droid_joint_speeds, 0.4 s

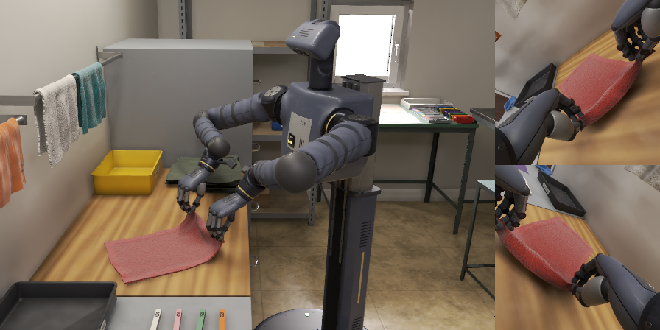R joints 59 52 -84 135 24 -76 74, 434 -126 71, 9 3 -100, 97 23 9, 0, tips 15 43 122, 20 58 126, 4 56 125, -12 51 121, -27 53 109. L joints 90 33 -117 135 27 -80 107, 413 67 70, 9 -2 -100, -98 17 -9, 0, tips 18 -42 123, 21 -59 126, 4 -56 126, -12 -51 122, -28 -52 109. Torso joints 671. Base. Camera 883 1256 731, -40 -85 -33, -91 42 1

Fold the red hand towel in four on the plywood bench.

[0.00, 0.00, 0.00, 0.01, 0.00, -0.01, 0.00, 1.00, -0.002, -0.009, 0.007, 0.002, 0.005, 0.002, 0.001, 0.002, 0.003, 0.000, 0.000, 0.000, 0.000, 0.000, 0.000, 0.00, 0.00, 0.01, 0.01, 0.01, -0.01, 0.00, 1.00, -0.001, 0.008, 0.005, 0.000, -0.003, 0.001, -0.001, -0.004, 0.002, -0.001, -0.003, 0.000, 0.000, -0.003, 0.000, 0.000, 0.000, 0.000, 0.000]
